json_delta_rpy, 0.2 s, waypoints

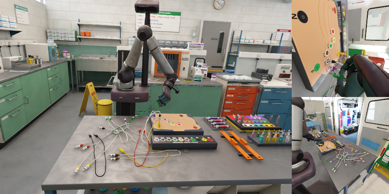R 312 223 113, 14 -69 -71, 97 25 -5, 0, tips 17 35 106, 19 55 108, 6 45 63, -11 43 56, -22 42 51. Base. Camera 1384 44 506, -95 8 -30, 7 100 5

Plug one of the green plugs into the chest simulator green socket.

{"arm": {"position": {"x": -0.3, "y": 7.2, "z": -20.1}, "rotation": {"roll": -2.3, "pitch": -4.7, "yaw": -3.3}, "thumb": {"thumb_x": 2.1, "thumb_y": 13.4, "thumb_z": -7.0}, "index": {"index_x": 2.6, "index_y": -13.5, "index_z": -9.0}, "middle": {"middle_x": 0.0, "middle_y": -0.7, "middle_z": -0.4}, "ring": {"ring_x": 0.6, "ring_y": -0.5, "ring_z": -0.4}, "little": {"little_x": 0.4, "little_y": 0.0, "little_z": 0.0}}, "base": {"forward": 0.0, "left": -0.1, "turn_left": 0.0}}
